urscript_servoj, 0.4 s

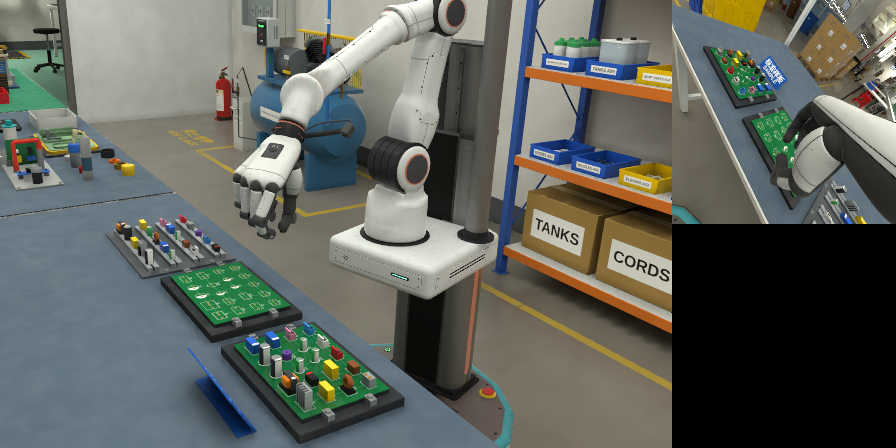R joints 12 -22 141 24 35 -59, 469 -2 117, 3 1 -100, 97 24 4, 11, tips 24 43 155, 25 90 156, 9 62 105, -14 57 94, -30 56 85. Torso joints 360. Base. Camera 1355 882 605, -72 -60 -35, -64 76 3
servoj([0.2050, -0.3902, 2.4529, 0.4254, 0.6052, -1.0316])
rq_move(234)
set_thumb([0.024, 0.043, 0.155])
set_index([0.025, 0.090, 0.156])
set_middle([0.009, 0.062, 0.105])
set_ring([-0.014, 0.057, 0.094])
set_little([-0.030, 0.056, 0.085])
set_torso([0.360])
set_base([0.000, 0.000, 0.0000])

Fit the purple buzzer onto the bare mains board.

servoj([0.5352, -0.2718, 2.3595, 0.5635, 0.8232, -1.5680])
rq_move(233)
set_thumb([0.025, 0.043, 0.155])
set_little([-0.030, 0.055, 0.085])
